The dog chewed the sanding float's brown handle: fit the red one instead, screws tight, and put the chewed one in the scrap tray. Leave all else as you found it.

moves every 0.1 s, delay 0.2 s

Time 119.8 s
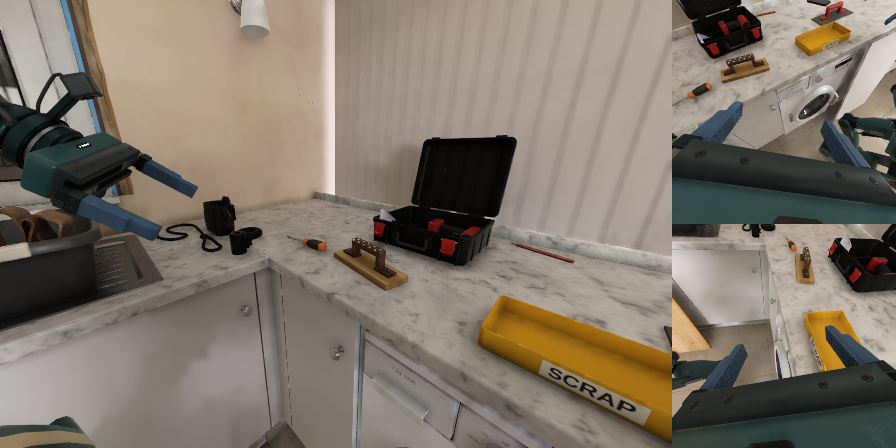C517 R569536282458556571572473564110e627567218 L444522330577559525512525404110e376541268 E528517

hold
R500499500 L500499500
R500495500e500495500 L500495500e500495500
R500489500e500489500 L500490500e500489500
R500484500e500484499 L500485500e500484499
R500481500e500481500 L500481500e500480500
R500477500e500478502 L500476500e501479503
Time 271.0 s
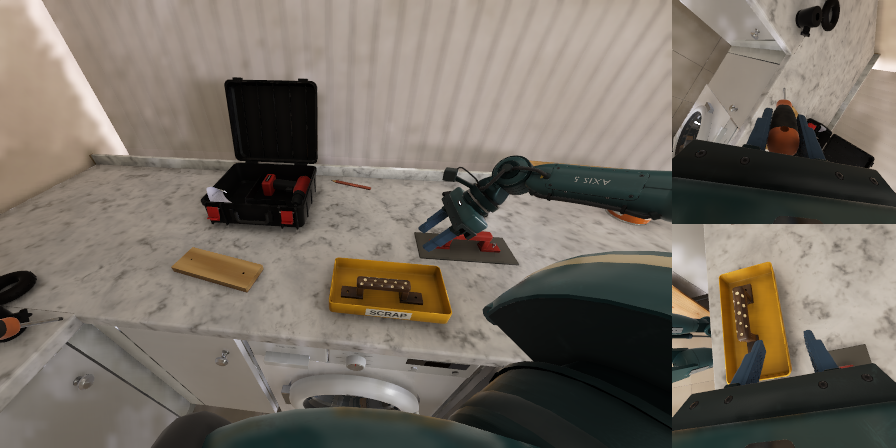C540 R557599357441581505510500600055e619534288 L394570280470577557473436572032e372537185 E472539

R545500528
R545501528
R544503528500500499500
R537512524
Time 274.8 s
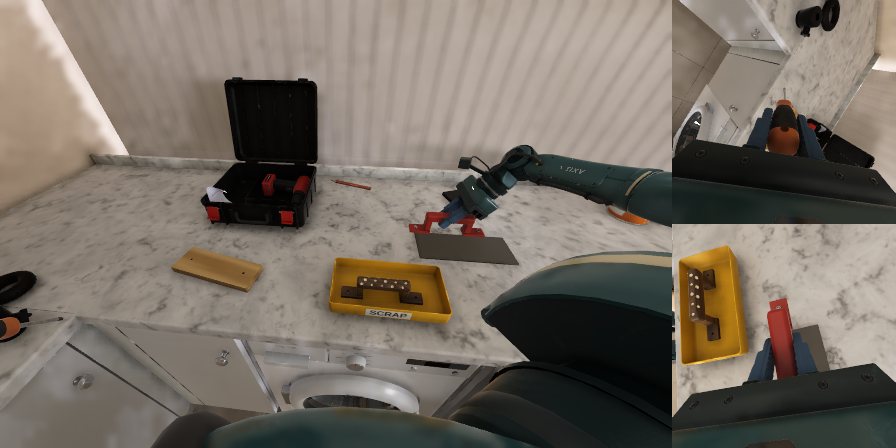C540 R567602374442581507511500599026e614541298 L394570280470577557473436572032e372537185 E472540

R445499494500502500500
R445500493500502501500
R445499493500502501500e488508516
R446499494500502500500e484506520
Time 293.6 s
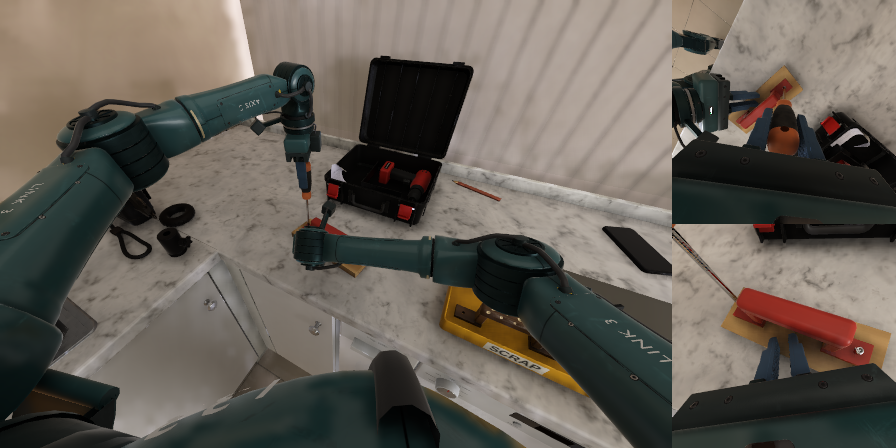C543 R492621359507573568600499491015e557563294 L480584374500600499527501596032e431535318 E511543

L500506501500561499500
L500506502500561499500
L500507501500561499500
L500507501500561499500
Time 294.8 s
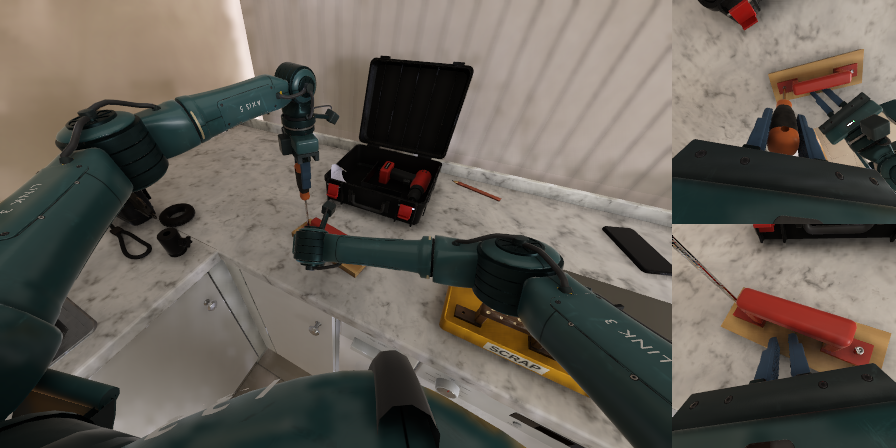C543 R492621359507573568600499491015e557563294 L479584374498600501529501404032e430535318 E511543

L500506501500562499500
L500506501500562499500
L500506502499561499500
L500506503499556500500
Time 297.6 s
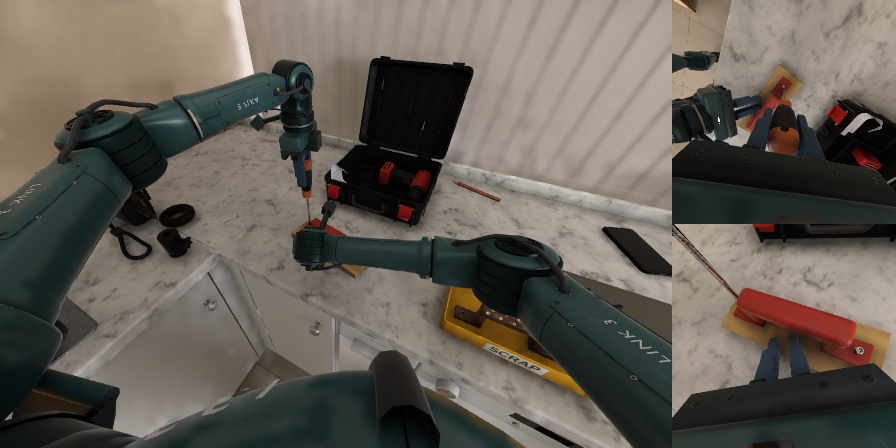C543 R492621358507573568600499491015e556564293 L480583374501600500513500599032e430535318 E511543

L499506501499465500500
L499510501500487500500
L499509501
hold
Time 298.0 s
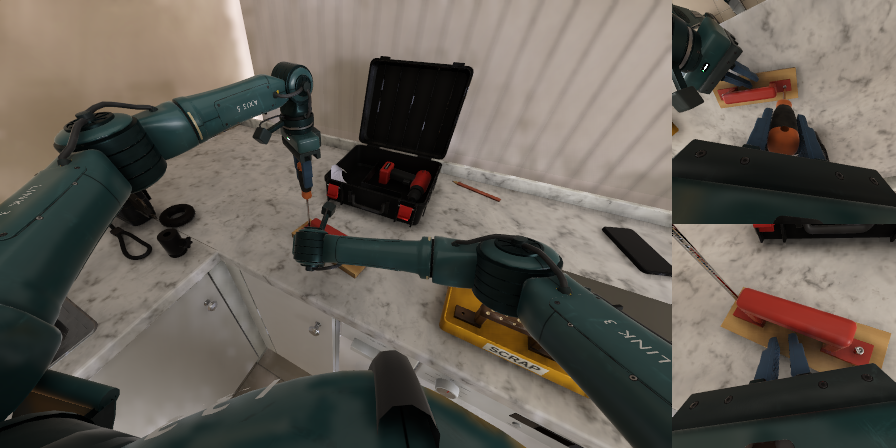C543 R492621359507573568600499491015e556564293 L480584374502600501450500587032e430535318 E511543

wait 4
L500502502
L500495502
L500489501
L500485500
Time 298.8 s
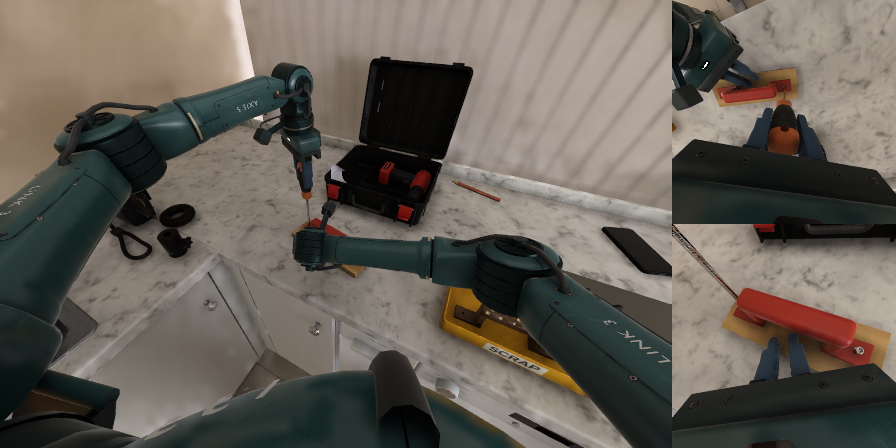C543 R492621358507573568600499491015e556564293 L480583374501600501450500586032e430535318 E511543

L500490500
hold
hold
hold
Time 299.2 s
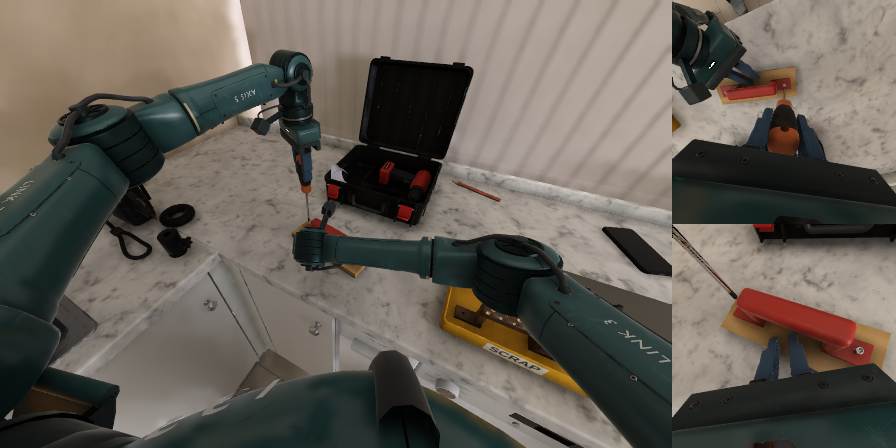C543 R492621359507573568600499491015e556564293 L480579374501600501450500587032e430533318 E511543

hold
L499501501
L499502501
hold
L500501501
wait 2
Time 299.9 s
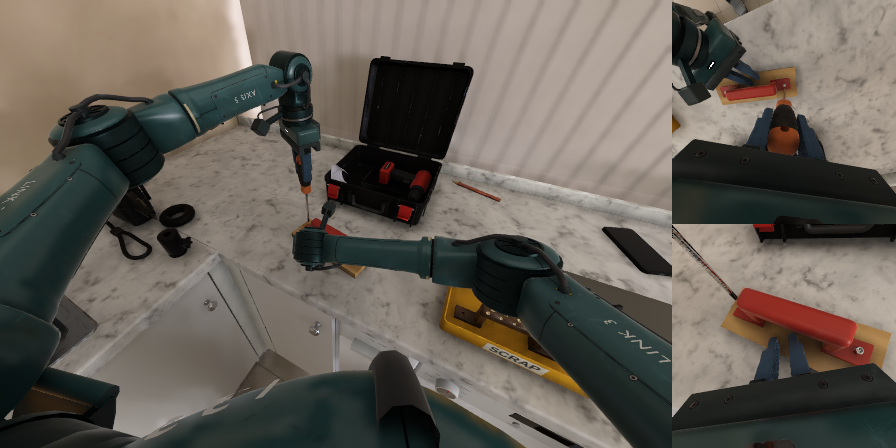C543 R492621358507573568600499491015e556564293 L480580374501600501450500587032e430533318 E511543

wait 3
L499507500
L498514500
L498516500
L499512501
L499507501
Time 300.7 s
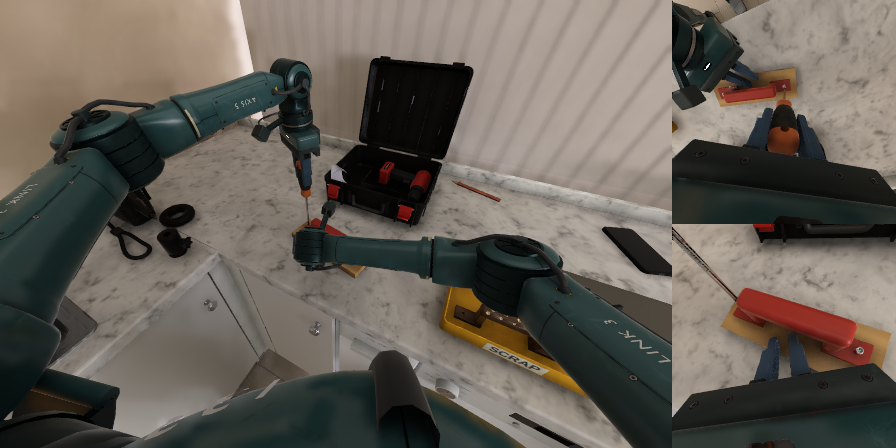C543 R492621358507573568600499491015e556564293 L479584374501600501450500587032e429535318 E511543

hold
hold
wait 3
L500505501500524501500
L501505500500549500500
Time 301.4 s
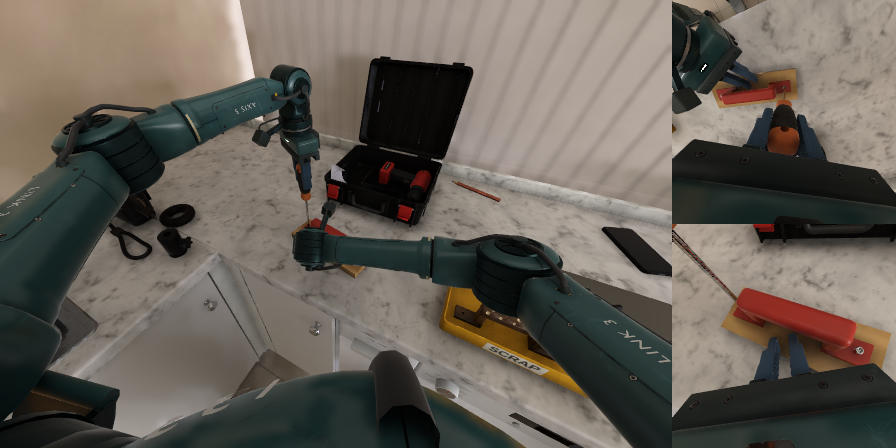C543 R492621359507573568600499491015e556564294 L479585374502600501450500587032e429536318 E511543

L501506500500560500500
L500506500500561500500
L500506500500561500500
L500506500500561500500
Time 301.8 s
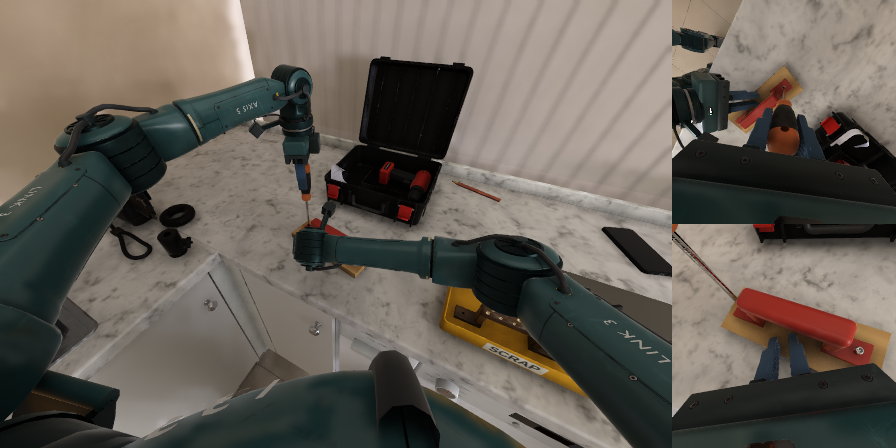C543 R492621359507573568600499491015e556564294 L479585374501600500515500599032e429536318 E511543

L499506500500561500500
L499506500500562500500
L499506500500561500500
L499506501500562500500
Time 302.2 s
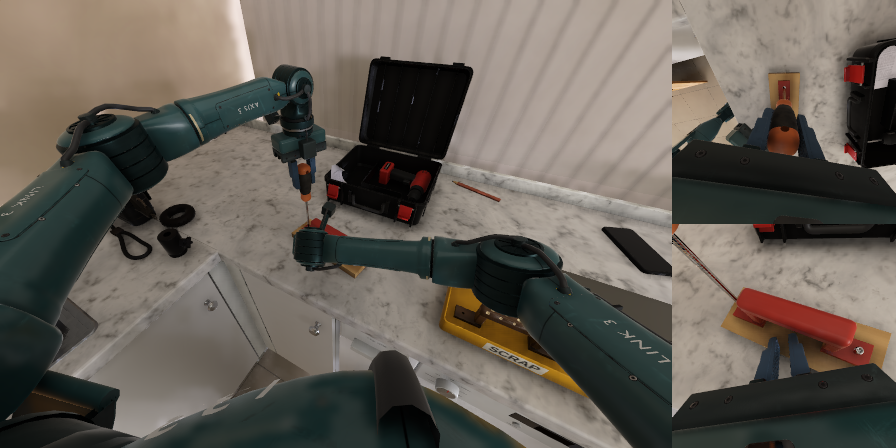C543 R492621359507573568600499491015e556564294 L479585374500600499592500540032e430536318 E511543

L499506501500562500500
L499506501500562500500
L500506500500561500500
L500506500500561500500
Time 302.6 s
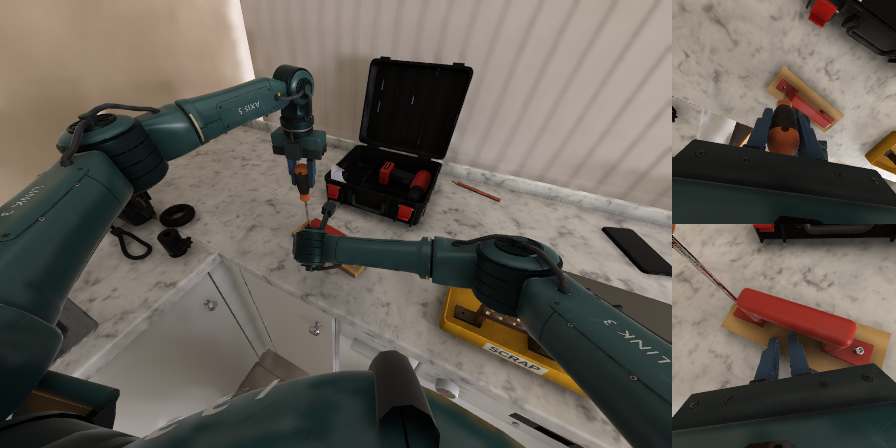C543 R492621359507573568600499491015e556564294 L479585374499600499593501463032e430536318 E511543

L499506501499561500500
L499506501499561500500
L499506501499561500500
L499506500499562500500
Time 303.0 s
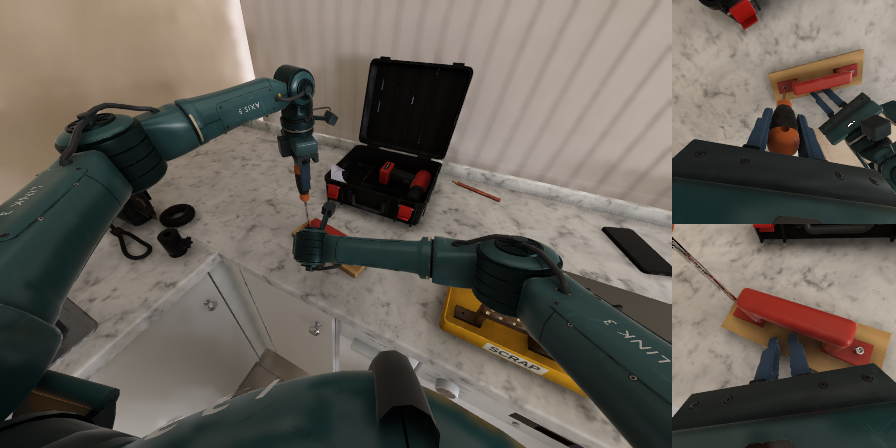C543 R492621359507573568600499491015e556564294 L479585374498600500530501405032e430535318 E511543

L499506501499562500500
L499506501499562500500
L499506501499561500500
L499505501499558500500
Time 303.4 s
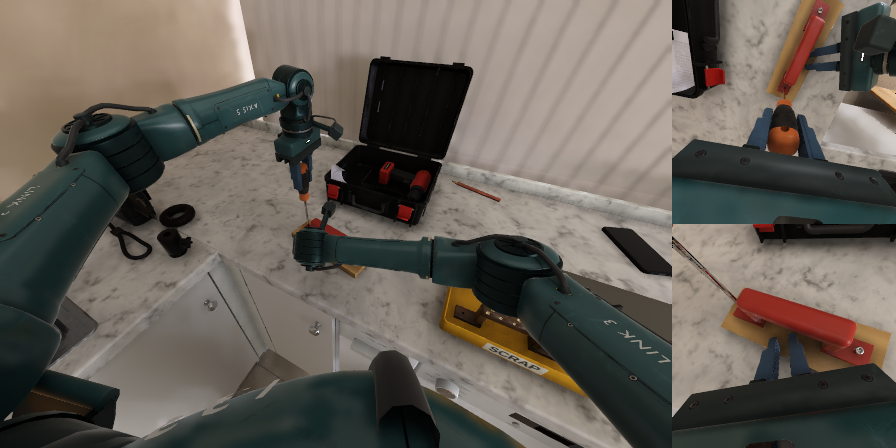C543 R492621359507573568600499491015e556564294 L479585374499600502444501417032e429535318 E511543

L499500501499536501500
L499496501499510501500
L499494500499478501500
L499496499500453501500
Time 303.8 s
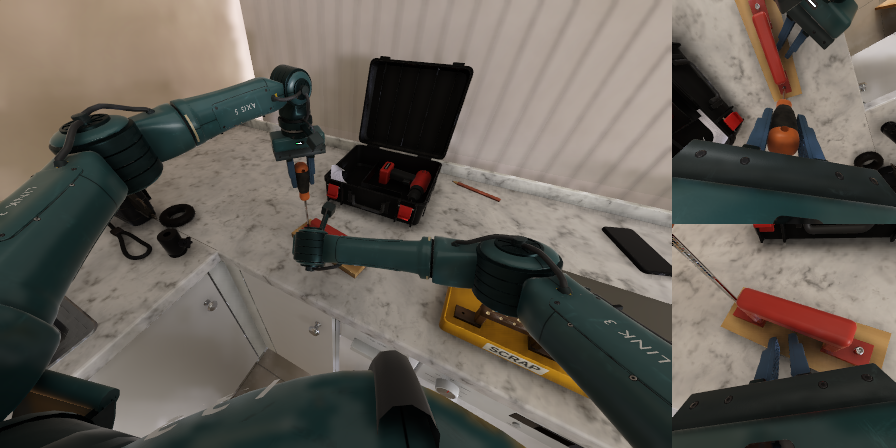C543 R492621358507573568600499491015e556564293 L479585374500600502405501468032e428536317 E511543

L500499499500442500500e500496500
L500500500500440499500
L500500500500439500500
L500500500499440500500
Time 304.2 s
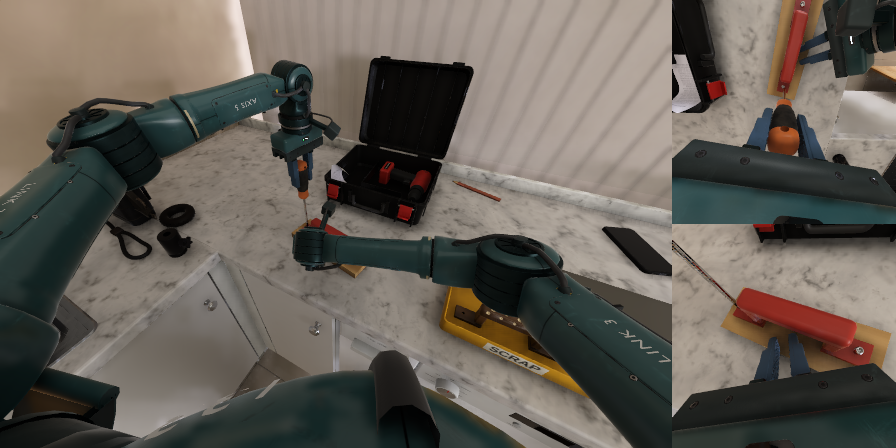C543 R492621358507573568600499491015e556563293 L478583373499600501446500416032e429534318 E511543

L501500500499440500500
L501501500500439500500
L501501500500440500500
L501501500500440500500
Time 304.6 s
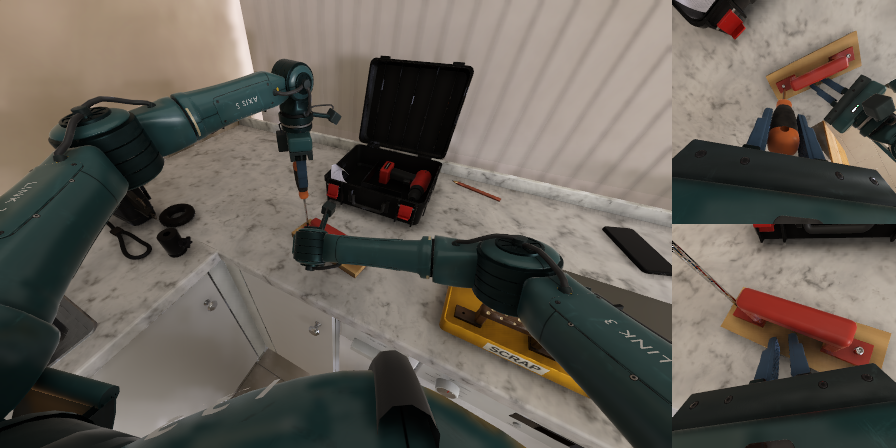C543 R492621358507573568600499491015e556563293 L479583373498600499543500409032e430534318 E511543

L500500501500440500500
L501500501499440500500
L501500501499440500500
L501501501500440500500
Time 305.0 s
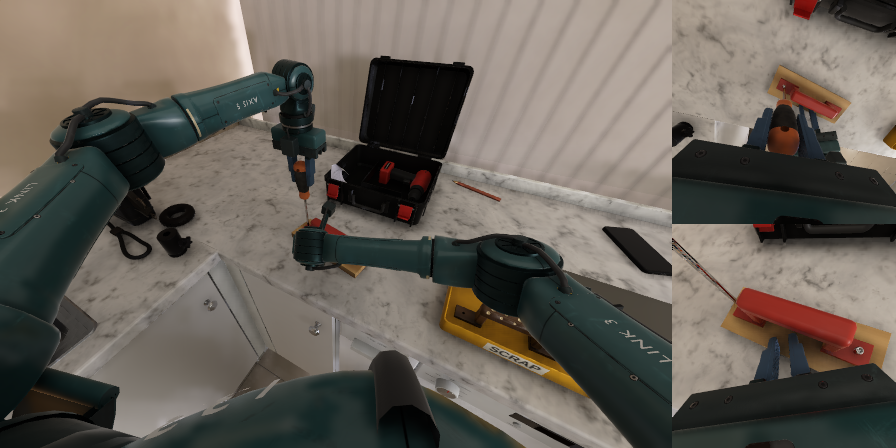C543 R492621358507573568600499491015e556563293 L479583373499600499597500476032e430534318 E511543

L501501501500440500500
L500500502499439500500
L500500502499439500500
L501501502500440500500
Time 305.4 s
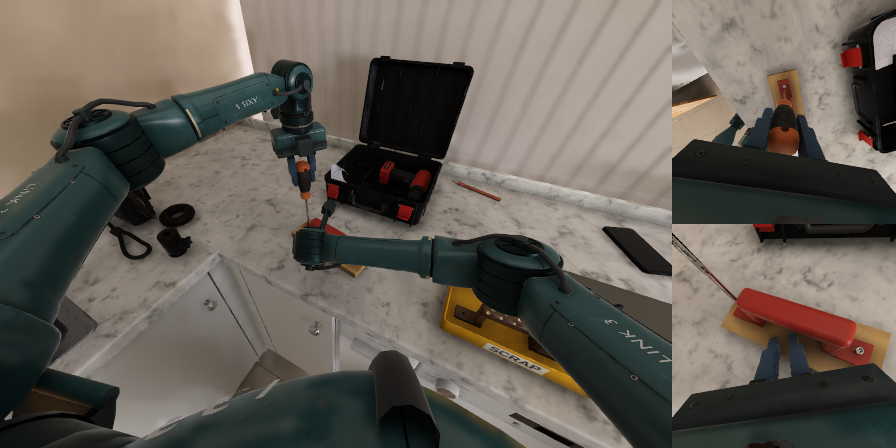C543 R492621358507573568600499491015e557563293 L479583373501600499585500552032e430534318 E511543

L500501502500440500500
L499500502499440500500
L499500501499439500500e498496499
L499502501499443500500
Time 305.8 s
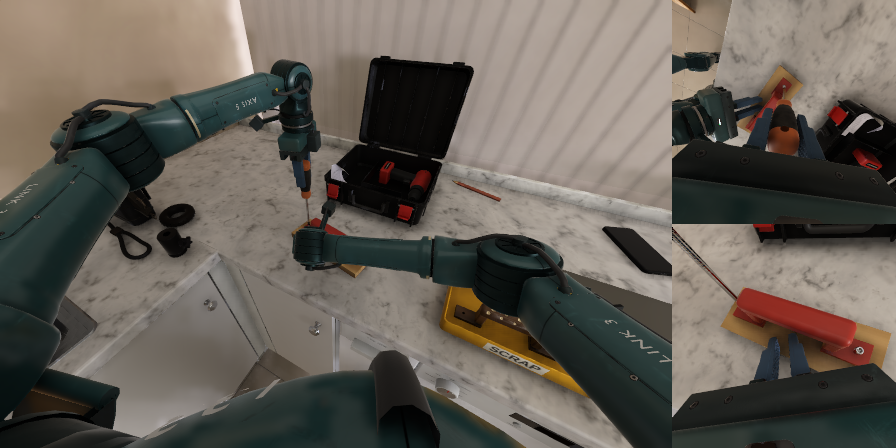C543 R492621358507573568600499491015e556563293 L479583374501600500514500599032e429534318 E511543

L499506501500464500500
L499511502500486500500
L500508501
hold
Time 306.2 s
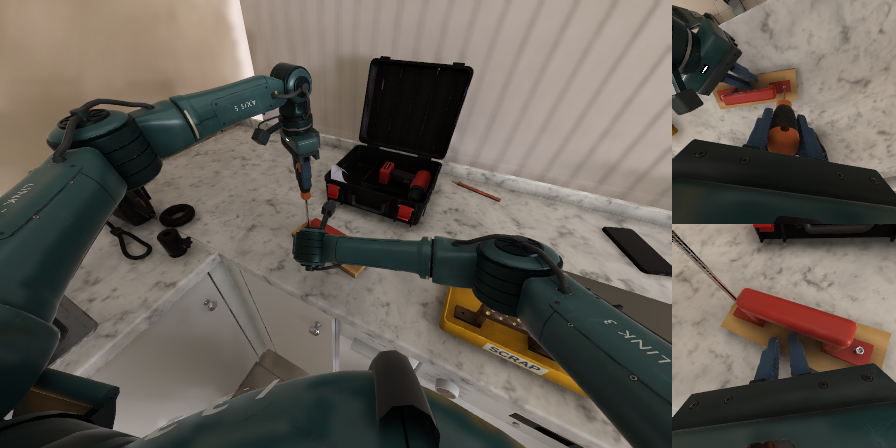C543 R492621359507573568600499491015e556564293 L479584374501600501450500587032e429534318 E511543

hold
hold
L500505501500525500500
L500505501500550500500
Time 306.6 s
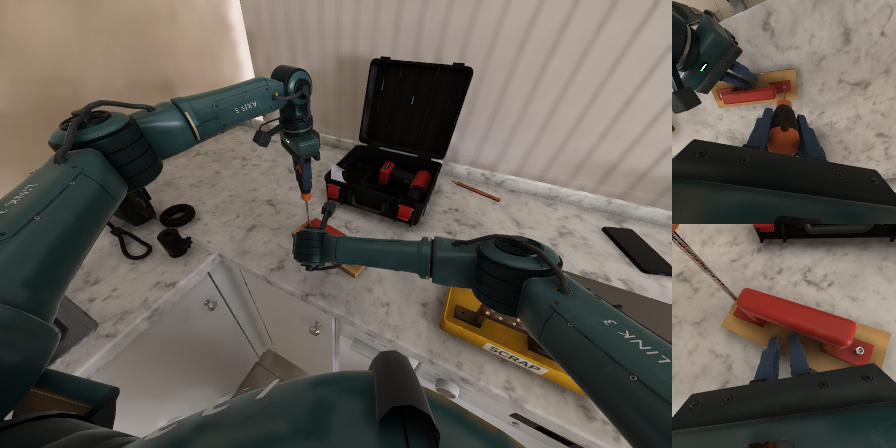C543 R492621359507573568600499491015e556564294 L479585374501600501449500586032e429535318 E511543

L501505500500560500500
L501505500500562500500
L500505500500561500500
L499505500500562499500
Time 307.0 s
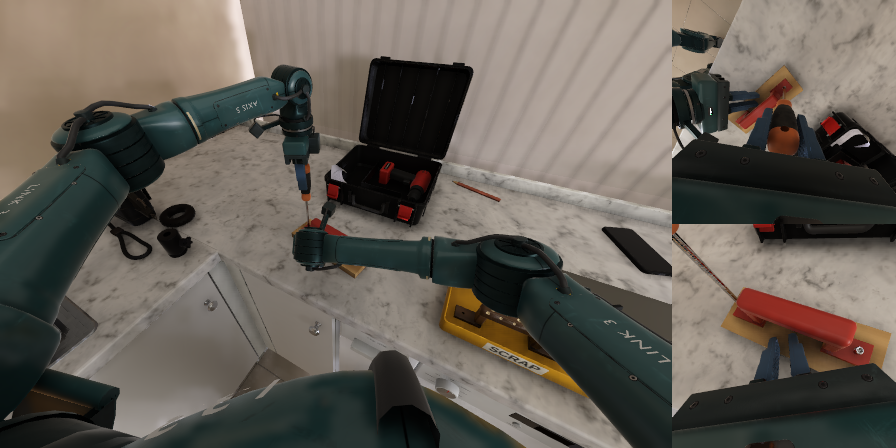C543 R492621359507573568600499491015e556564294 L479585374501600500526500597032e430535318 E511543

L499505500500562499500
L500505500500562500500
L500505500500562500500
L500505500500562500500
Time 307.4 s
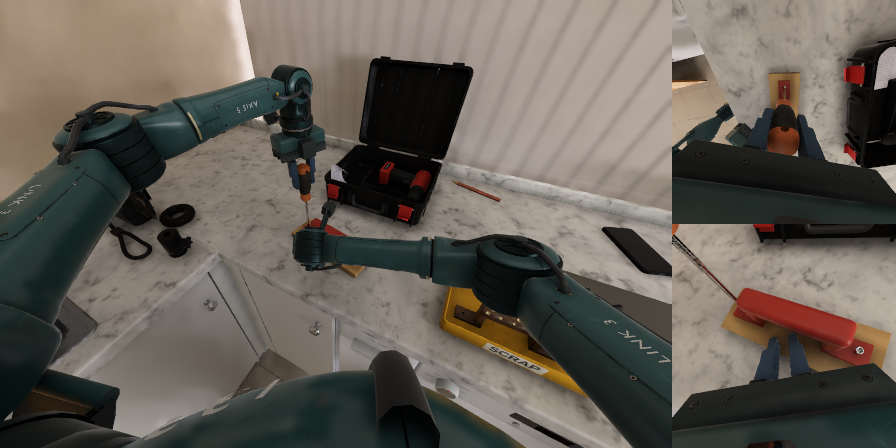C543 R492621359507573568600499491015e556564294 L479585374501600499587500550032e430535318 E511543

L499505500500563500500
L499505500500561500500
L499505501500562500500
L499505501499562500500
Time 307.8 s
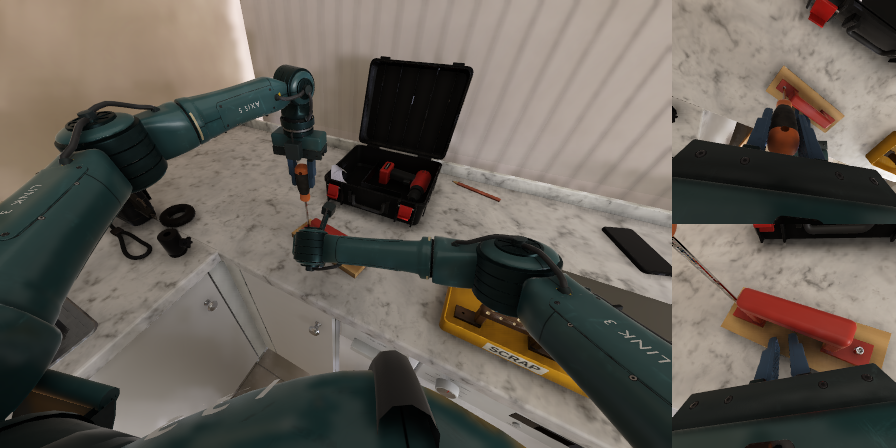C543 R492621359507573568600499491015e556564294 L479585373499600500588501453032e430535318 E511543

L500505501499562500500
L499505500500562500500
L499505500500562500500
L499505501499561500500
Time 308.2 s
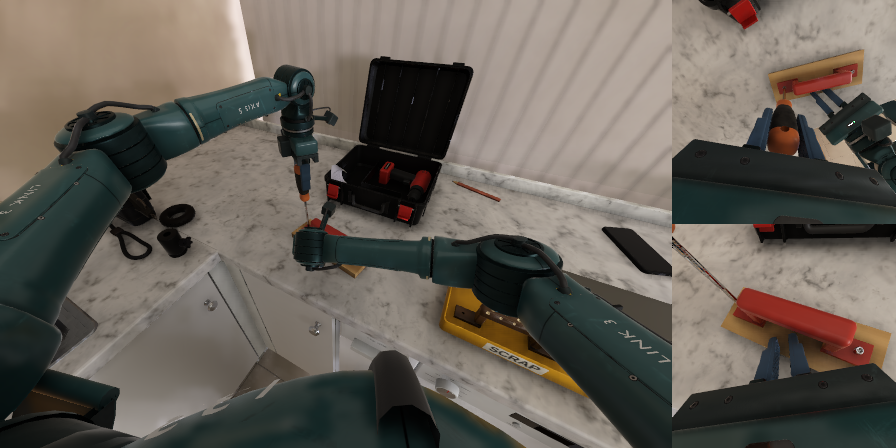C543 R492621359507573568600499491015e556564293 L479585374498600500529501404032e430535318 E511543

L499505501499561500500
L499505501499561500500
L499505501499562500500
L500504502500558501500
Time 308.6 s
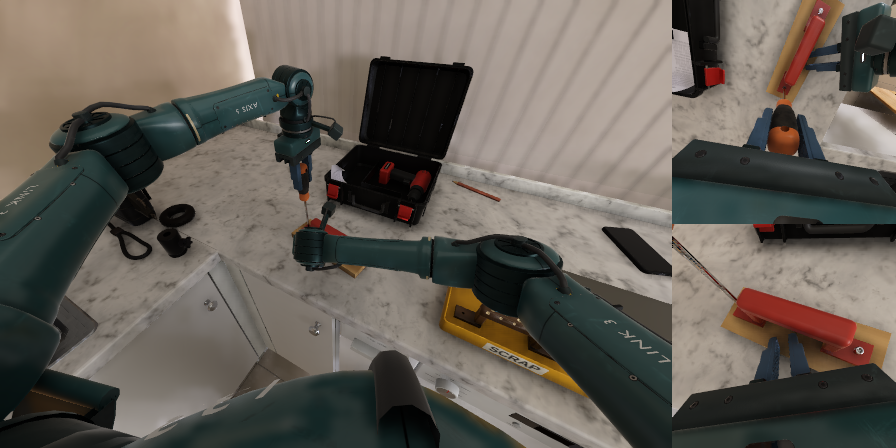C543 R492621359507573568600499491015e556564293 L479585374499600502444501417032e429535318 E511543

L500500501500536501500
L499495501499510501500
L499494500499479500500
L500496500500454500500
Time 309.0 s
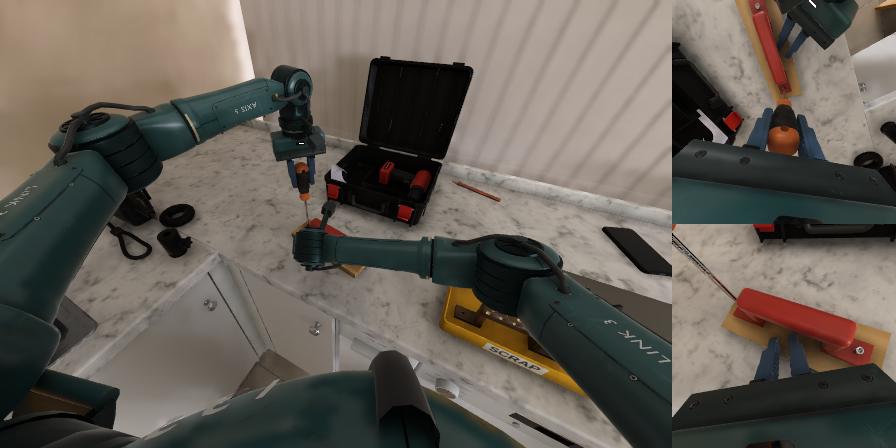C543 R492621358507573568600499491015e556564293 L479585374500600502405501468032e428535317 E511543

L499499500500442500500
L500500499499439500500
L500501499499440500500
L500501500500439500500e502497501
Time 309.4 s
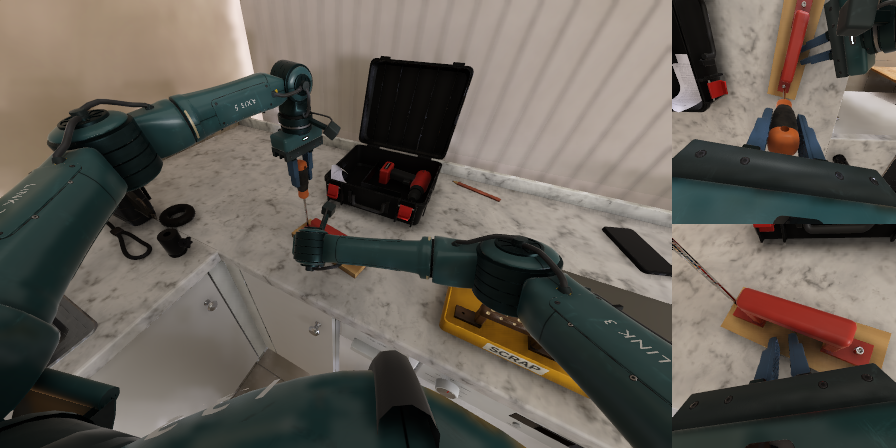C543 R492621358507573568600499491015e556564293 L478583373499600501455500411032e429534318 E511543

L500500500500440500500
L501500500500440500500
L501500500499440500500
L501501500499439500500
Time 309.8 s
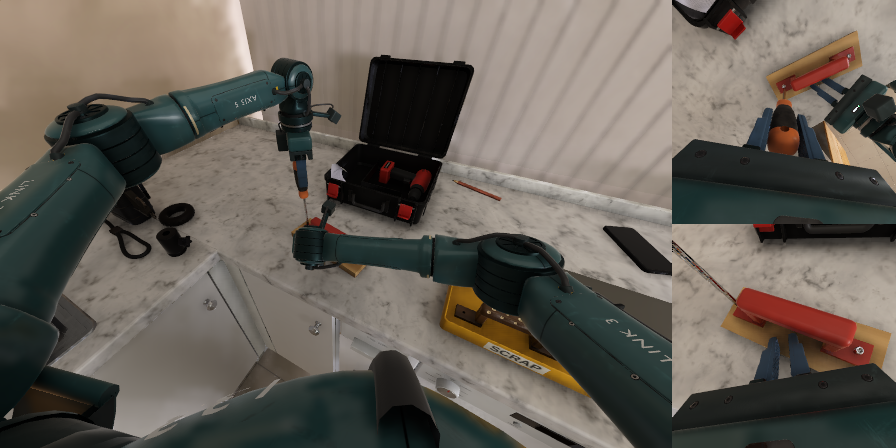C543 R492620358507573568600499491015e557563293 L478582373499600500532500405032e429533318 E511543

L501501501500439500500
L501501501500440500500
L501500501500439500500
L501500501499439500500
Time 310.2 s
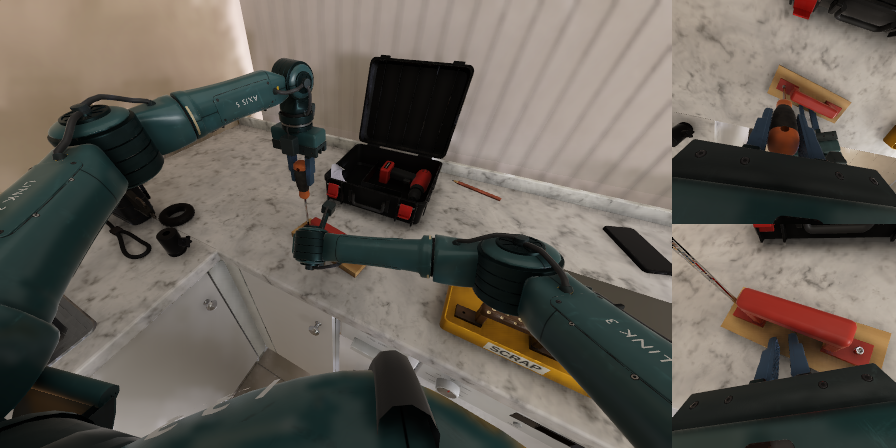C543 R492621358507573568600499491015e557563294 L479582373500600499597500475032e430533318 E511543

L501500501499439500500
L500501501499439500500
L500501502500439500500
L500500502500440500500
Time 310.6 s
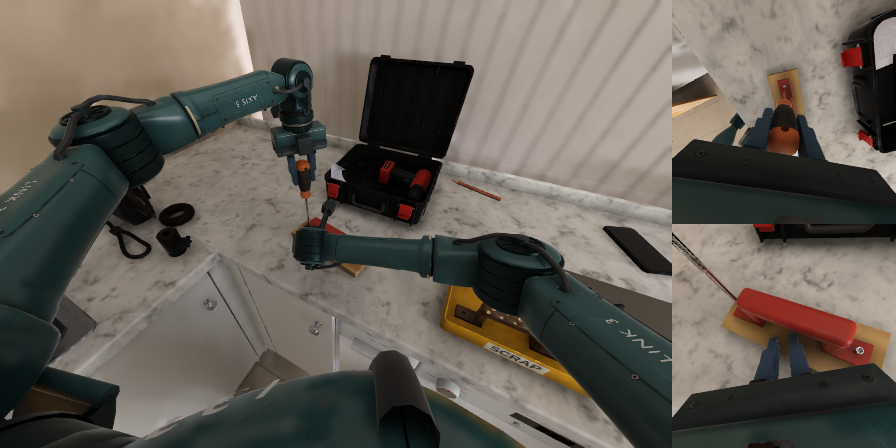C543 R492621358507573568600499491015e557563294 L479582373501600499585500552032e430533318 E511543

L500500502499440500500
L499500502499440500500
L499501502499439500500
L499502502500443500500
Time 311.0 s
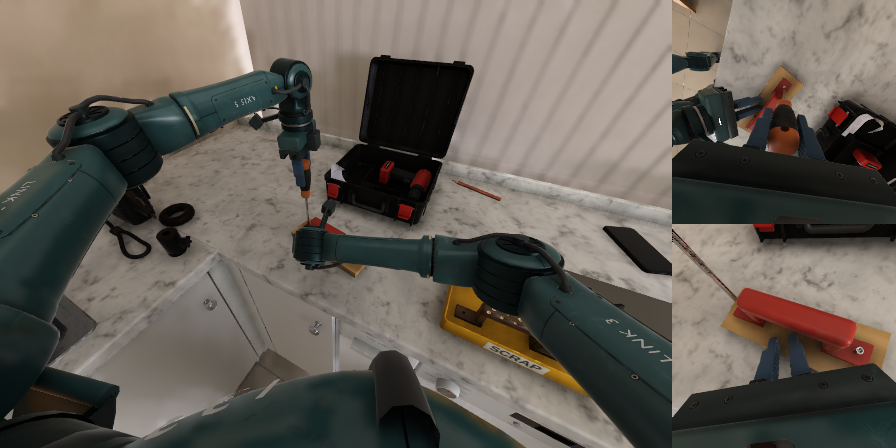C543 R492621358507573568600499491015e557563294 L479582374501600500502500600032e429533318 E511543

L500506501500465500500
L500510501500487500500
L500508501
L500506501
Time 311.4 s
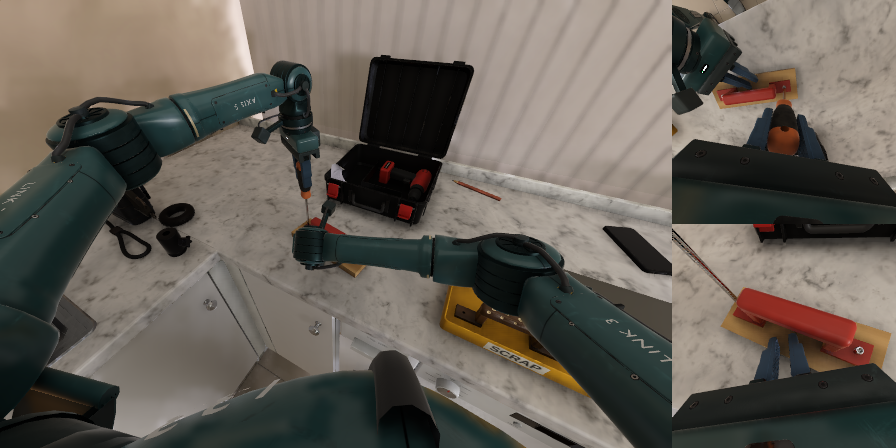C543 R492621359507573568600499491015e557563294 L479584374501600501450500587032e429534318 E511543

hold
L499506501499500500500
hold
hold
L500506501500525500500
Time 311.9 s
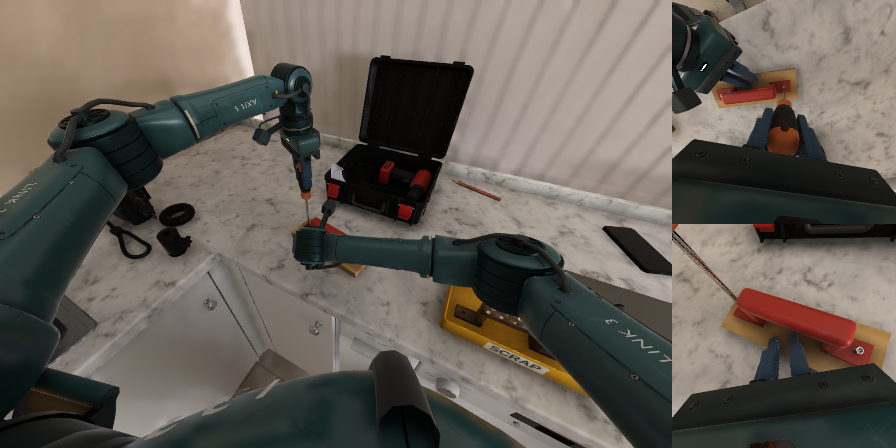C543 R492621359507573568600500491015e557563294 L479584374501600501450500586032e429534318 E511543

L500506500500550500500
L501505500500561500500
L500505500500561500500
L500505500500562500500
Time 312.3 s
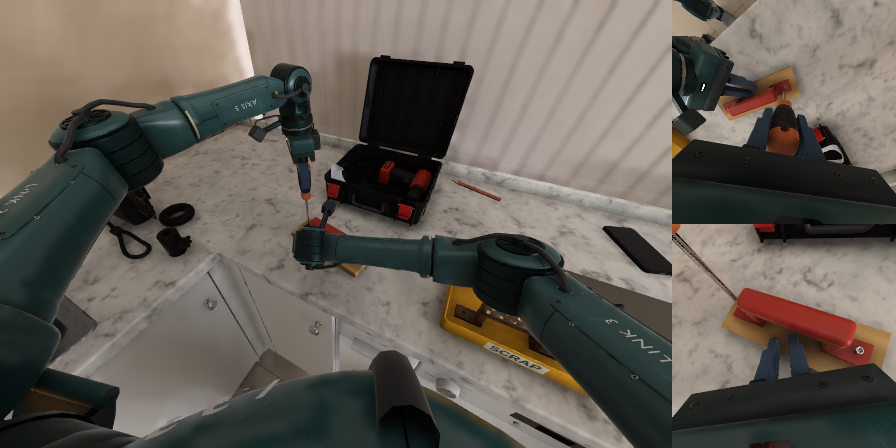C543 R492621359507573568600499491015e557563294 L479584374502600500482500598032e429534318 E511543

L500505500500562499500e500497500
L500505500500561500500e501497500
L500505500500561500500e501500500
L499505500500562500500e501503501
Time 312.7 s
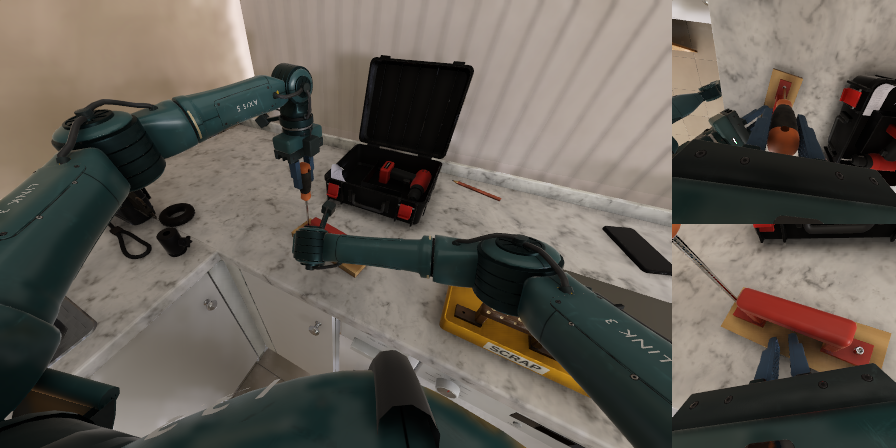C543 R492621359507573568600499491015e557563294 L479585374501600499566500575032e430534318 E511543

L499505501500562499500
L499505500500562499500
L500505500500562500500
L500505500500561500500
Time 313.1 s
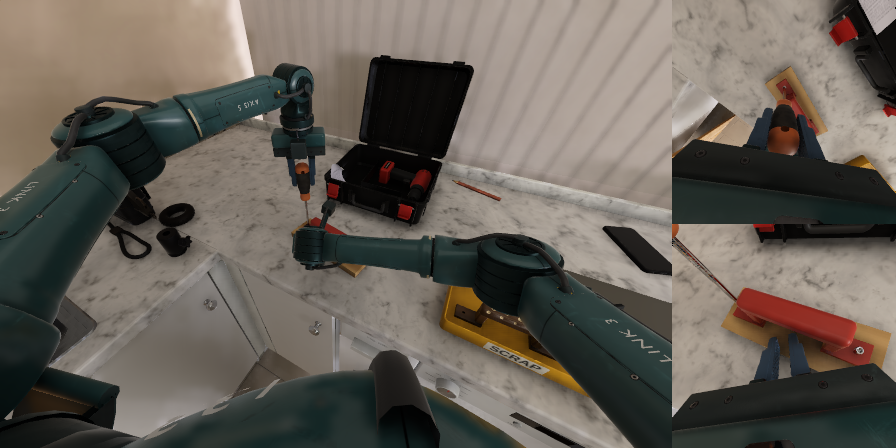C543 R492621359507573568600499491015e557563294 L479584373500600499600500496032e430534318 E511543

L500505501499561500500
L499505501499562500500
L499505500499562500500
L499505500499561500500
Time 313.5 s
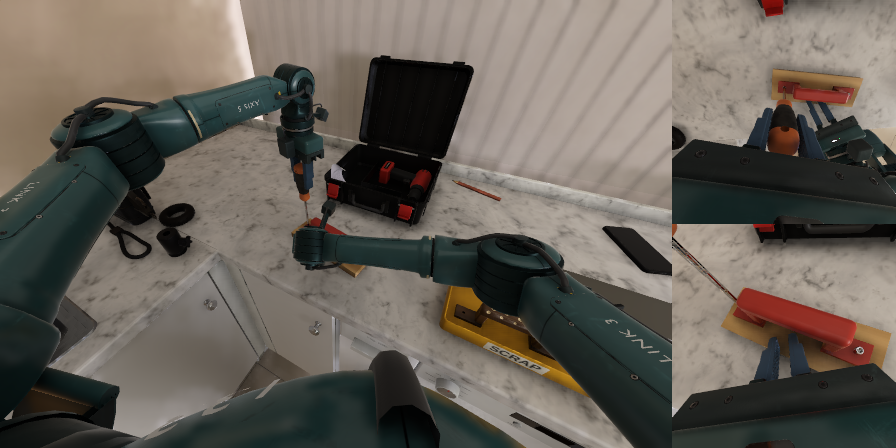C543 R492621359507573568600499491015e557563294 L479584373498600500560501420032e430534318 E511543

L499505501499561500500
L499505501499561500500
L499505501499561500500
L499505501499562500500
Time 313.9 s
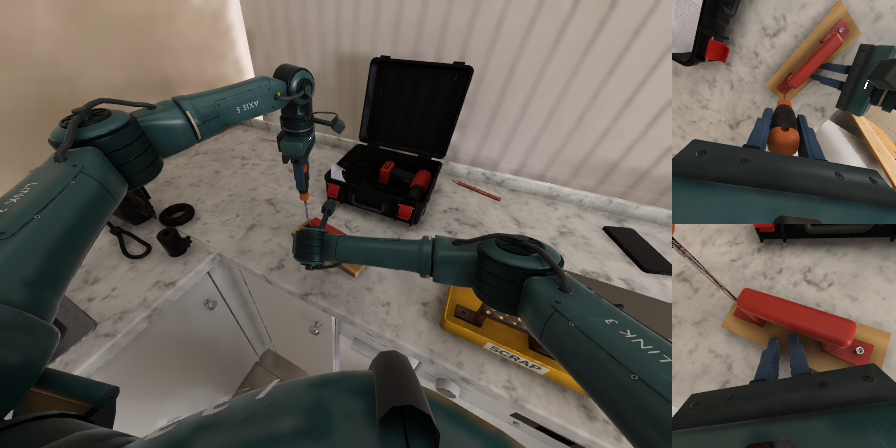C543 R492621359507573568600500491015e557563294 L479584374498600502474501403032e429534318 E511543

L499504502499558501500
L500499501500537501500
L499495500500510501500
L499494500499479500500
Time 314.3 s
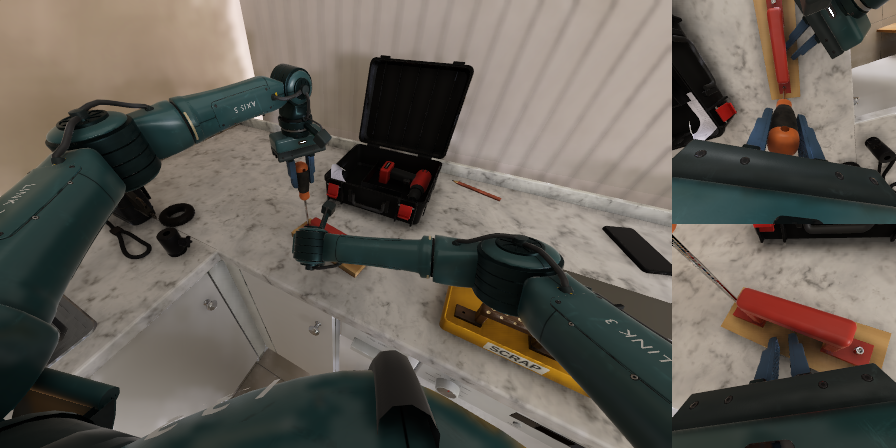C543 R492621359507573568600500491015e557563294 L479584374500600502409501458032e428534318 E511543

L500496500499453500500
L500499500500442500500
L500500500500440500500
L499500500499440500500
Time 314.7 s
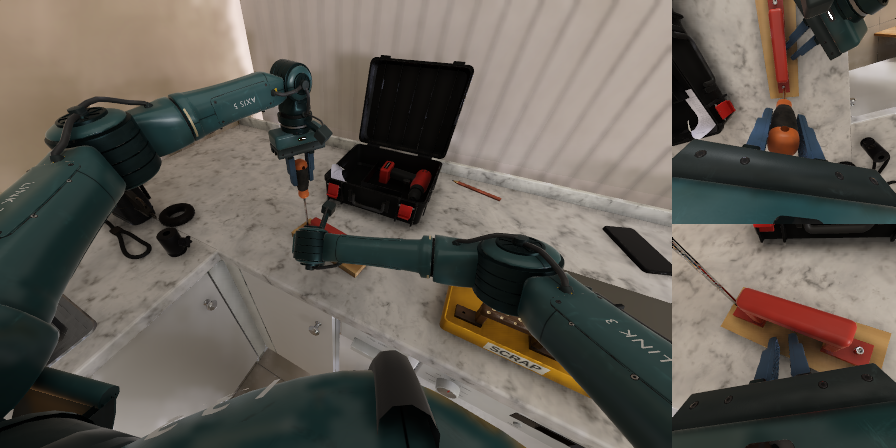C543 R492621358507573568600499491015e557563294 L478583374499600501421500438032e429534318 E511543

L500500499499440500500e500496499
L500501499500440500500
L501501500500440500500
L501501500499439500500
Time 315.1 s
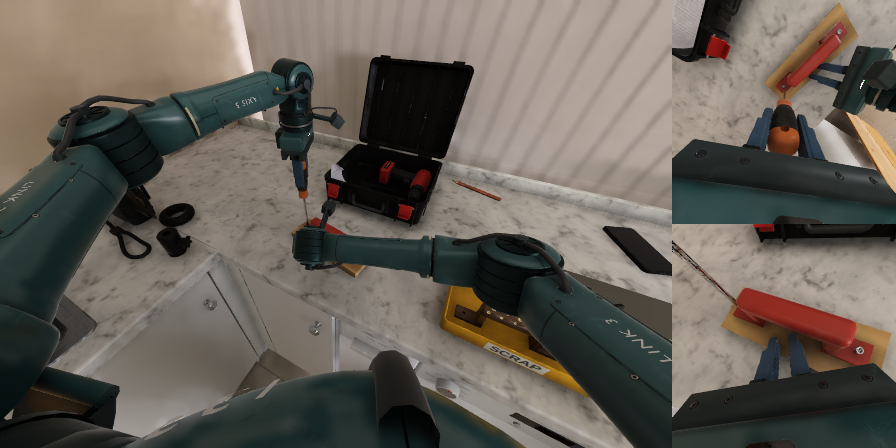C543 R492621358507573568600499491015e557563293 L478583373498600500499500400032e429533318 E511543

L501500500499439500500
L501500501500440500500
L501501501500440500500
L501501501500439500500
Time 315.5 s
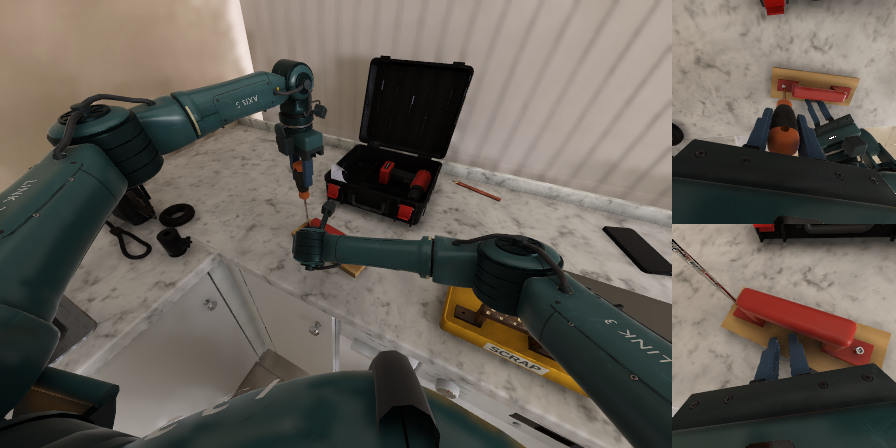C543 R492621358507573568600499491015e556563293 L479583373499600499577500437032e430533318 E511543

L501501501499439500500
L501500501499439500500
L501500502499440500500
L500500502500440500500
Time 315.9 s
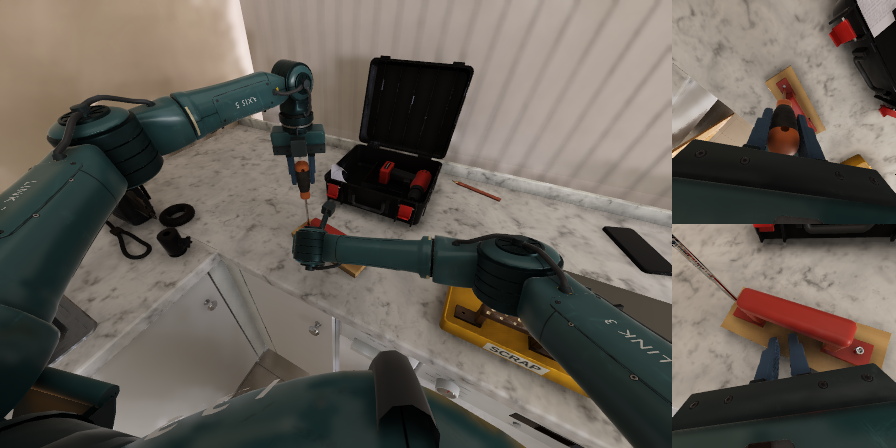C543 R492621358507573568600499491015e557563293 L479583373500600499598500521032e430533318 E511543

L500500502499440500500
L500500502499439500500
L500501502499440500500
L499501502500440500500
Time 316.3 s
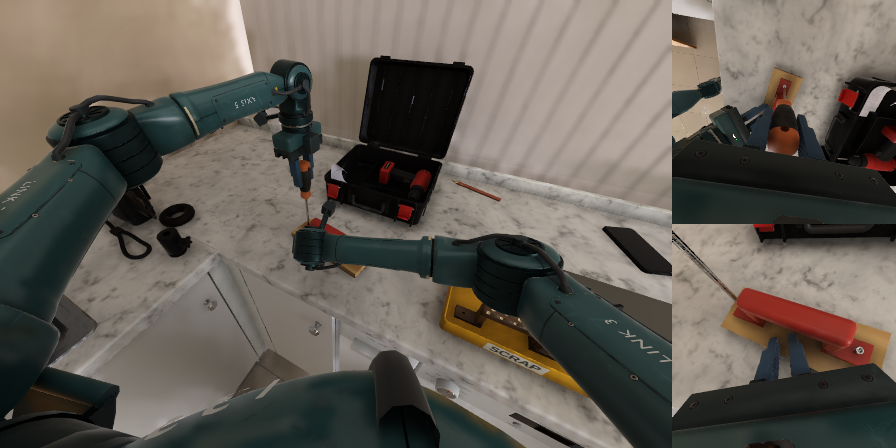C543 R492621358507573568600499491015e557563293 L479583373502600499545500590032e429533318 E511543

L499501502500444500500
L499506501499465500500
L500511501499486500500
L500509501
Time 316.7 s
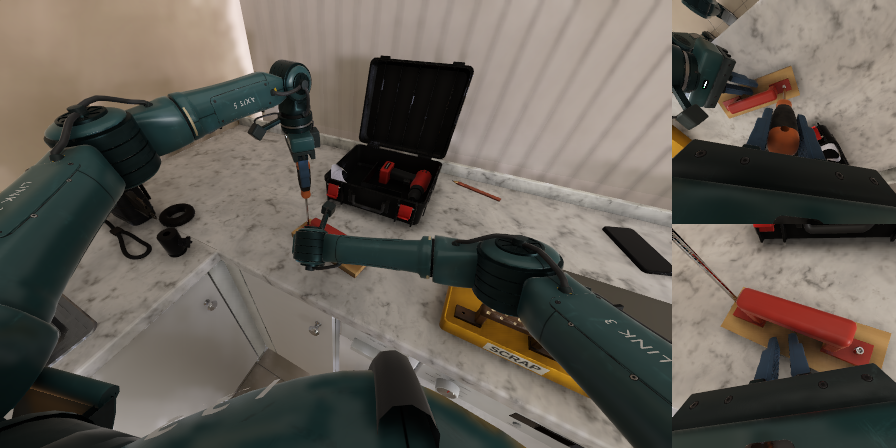C543 R492621358507573568600499491015e557563293 L479583374502600501461500592032e429533317 E511543

hold
hold
L500506500500525500500
L500505500500550500500
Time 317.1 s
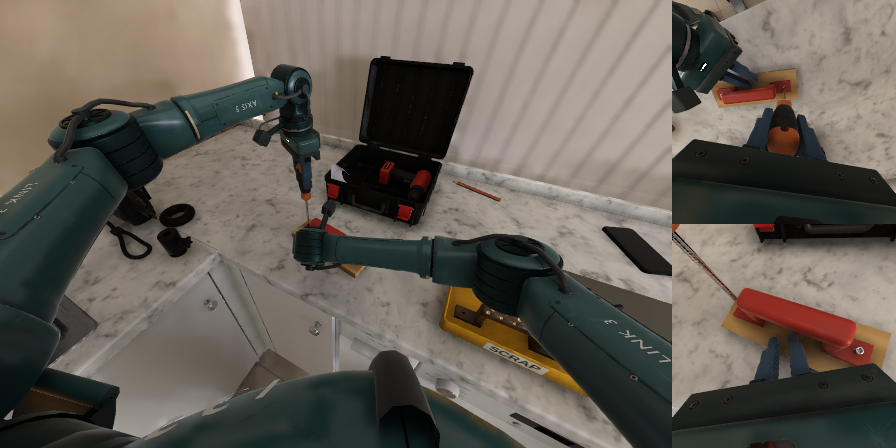C543 R492621359507573568600499491015e556563294 L479585374502600501449500586032e429534318 E511543

L500505500500560500500
L500504500500561500500
L500504500500561500500
L500504500500562500500
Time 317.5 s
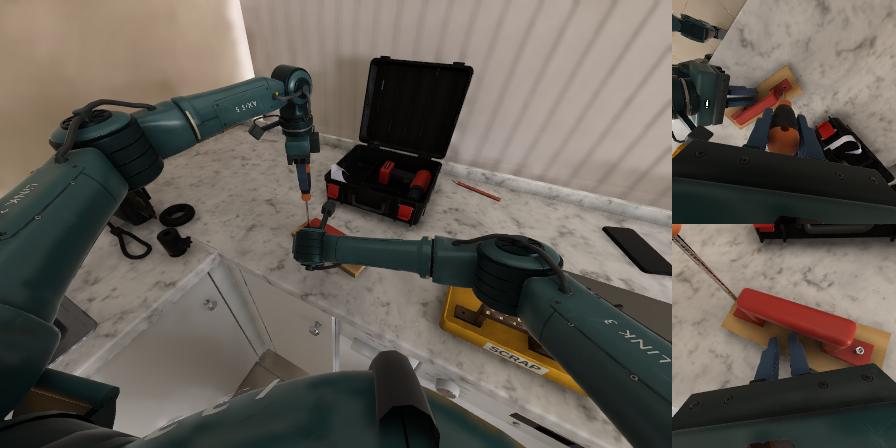C543 R492621359507573568600499491015e556563294 L479585374501600500504500600032e429534318 E511543

L500504500500561499500
L499504500500561499500
L499504500500562500500
L500504500500562500500
